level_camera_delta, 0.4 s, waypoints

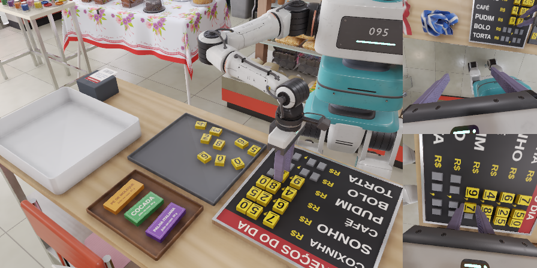R 198 687 697, 0 100 0, -60 0 -80, 35. L 577 414 748, 0 100 0, -93 0 36, 128. Base. Camera 1573, -3 61 79, 100 5 0

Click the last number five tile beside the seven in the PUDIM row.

R499500500501500500515 L500501500 B500500500
